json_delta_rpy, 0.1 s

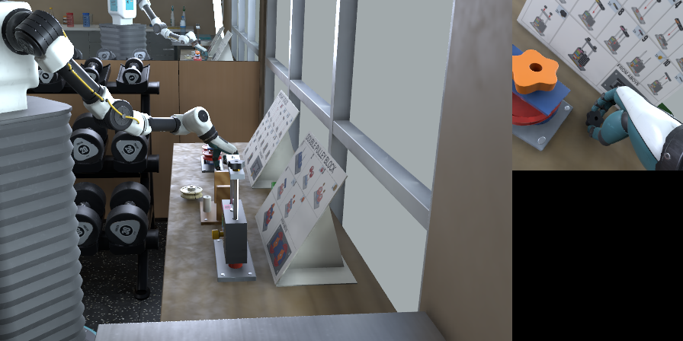R 616 -323 21, 0 0 -100, 77 -64 0, 24, tips 16 27 124, 24 68 125, 5 65 125, -10 40 59, -21 40 54. Base. Camera -916 -1672 661, 75 59 -30, 63 -78 2

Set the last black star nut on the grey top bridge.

{"arm": {"position": {"x": 0.2, "y": -0.1, "z": 5.4}, "grip": 0.10, "thumb": {"thumb_x": -0.7, "thumb_y": -1.6, "thumb_z": 0.5}, "little": {"little_x": -0.2, "little_y": 0.5, "little_z": -0.9}}}
